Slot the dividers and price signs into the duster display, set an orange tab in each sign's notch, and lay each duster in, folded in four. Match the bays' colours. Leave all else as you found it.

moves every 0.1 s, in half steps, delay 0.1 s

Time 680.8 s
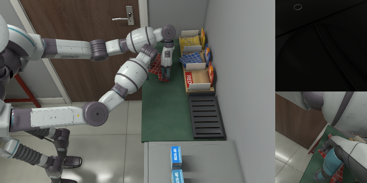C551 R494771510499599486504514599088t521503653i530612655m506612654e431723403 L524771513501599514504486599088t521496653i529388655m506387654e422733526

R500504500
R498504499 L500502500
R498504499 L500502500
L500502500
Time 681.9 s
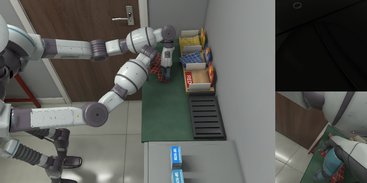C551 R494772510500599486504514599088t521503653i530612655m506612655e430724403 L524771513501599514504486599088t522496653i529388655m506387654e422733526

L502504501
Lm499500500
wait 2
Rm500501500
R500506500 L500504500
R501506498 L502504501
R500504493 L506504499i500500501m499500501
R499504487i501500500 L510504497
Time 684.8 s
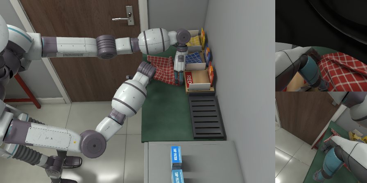C551 R490772478500599486504514599089t521503653i529612655m506612654e429736371 L542772502501599513505487599089t522496653i530387655m506387654e439713509

Li500501500m500498501
hold
R502498504
R503494507 Lm500498500
R504488512
R504484518 Li499501499
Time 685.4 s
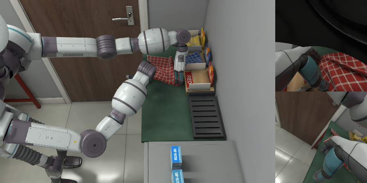C551 R491771478499599486504514599089t521503653i529612655m506612654e429736372 L543771502501599513505487599088t521496653i530387655m506388655e439713509

R505482523
R505484528e514474515
R505490531e520462509
R507494532e522458511 Li501500500
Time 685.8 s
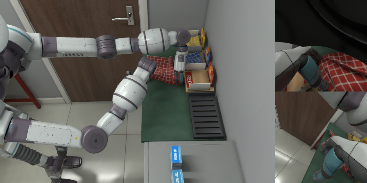C551 R491768483499599486504514599089t521503653i529612655m506612654e431732376 L543772502501599513505487599088t521496653i529388654m506387654e439713509

R506498533e521460512 Lm499498501
R506500533e518460516
R507500535e517460517 Li500499501
R507500535e516462519
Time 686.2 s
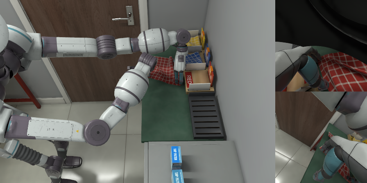C551 R492767490499599485504515599089t521503653i529612655m506612654e436723379 L543772502501599513505487599088t521496653i530388654m506387655e439713509

R505506531e511472520 Lm499499500
R506510526e506480519
R504516518e504488512 L501506498m499499500
R504520508e502492504
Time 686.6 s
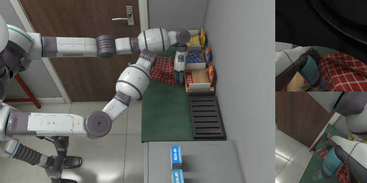C551 R493768497499599485504515599089t521503653i529612655m506612654e438716383 L543772502501599513505487599088t521496653i530388655m506387655e439713509

R502518504e503492500 Li500500499
R503514502e503492500
R502510501e503496500
hold
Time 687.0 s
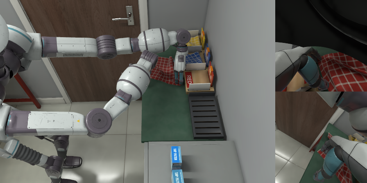C551 R494771498499599486504514599089t521503653i529612655m506612654e439714384 L543772502501599513505487599088t521496653i530388654m506388654e439713509

hold
hold
R502502501
R502508501
R500510500
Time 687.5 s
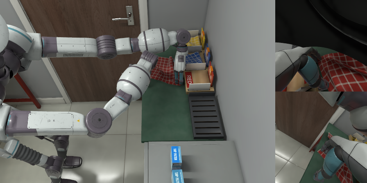C551 R494772499500599486504514599089t521503653i529612655m506612654e439714384 L543772502501599513505487599088t521496653i530388654m506388654e439714509

R500510500
hold
R500508500i501500500 Li500500501
hold
hold
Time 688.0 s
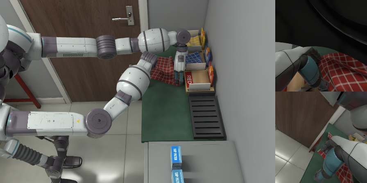C551 R494772499500599487504513599088t521503653i529612655m506612654e439715384 L542772502501599513504487599088t521496653i530388654m506388654e439714509

hold
hold
Ri501501500
Rm501501500 Li500500499
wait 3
R500508497m500502501 Lm500498501
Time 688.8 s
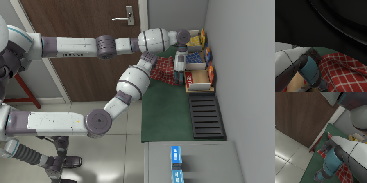C551 R494772499500599487504513599088t521503653i530612655m506612654e439715384 L542772502501599513504487599088t521496653i530388654m506388654e439714509

R499508494 Li500500501
R498508489
R497508483
R497508476m500499500
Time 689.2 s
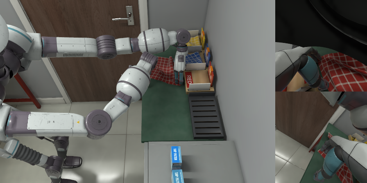C551 R494772498500599487504513599090t521503653i530613655m506615655e439715383 L543771502501599513504487599088t521496653i530388655m506387655e439714509

R497508473i499500500m501496500 Lm500499500
R496506470m501494500
R498506469m501493500 Li500500499
R498504469i500499500m500493500
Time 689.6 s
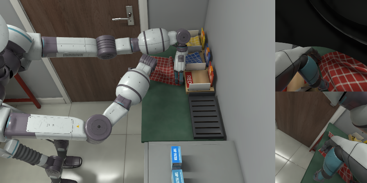C551 R493772492500599487504513599091t521503653i530613655m506616654e439716377 L543771502501599513504487599088t521496653i530388655m506388655e439714509

R498504469m500493500
R498504469
R496504470m500501500
R496502470i500497500
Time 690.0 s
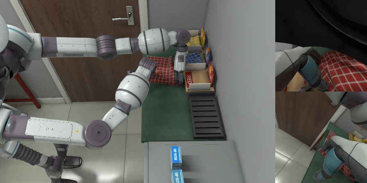C551 R492772486500599487504513599088t521503653i530614654m506610654e439718371 L543772502501599513504487599088t521496653i530388654m506388655e439714509

R496504470i500496500m500503500
R497504473
R499504477
R498504482 Li500500501
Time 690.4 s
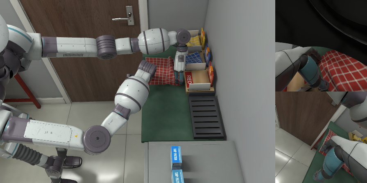C551 R491772481500599487504513599089t521503653i530611654m506615654e438719365 L543772502501599513504487599088t521496653i530388654m506388654e439714509

R499504484m500497500
R500506490i500501500 Lm499499500
hold
Rm499496501
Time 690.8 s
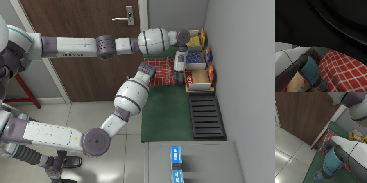C551 R491772479500599487504513599089t521503653i530611654m506615654e438719363 L543772502501599513504487599088t521496653i530388655m506387654e439714509

Ri500501500
Rm500495501
Li500500499
R502506497m500495500
Rm500495500 L500508500
R502508494m500495500 L502508497
R501508491m500495500 L503508492
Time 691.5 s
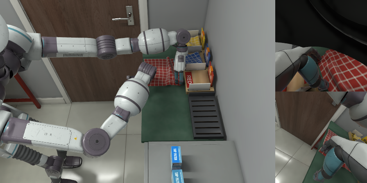C551 R491772478500599487504513599089t521503653i530612654m506613654e438719362 L542772502501599513504487599088t521496653i530388654m506388654e439714509

R500508486 L504508488i500500501
R499506480 L506508482
R501506474 L504508473m500496501
R502506470 L503510468i499495500
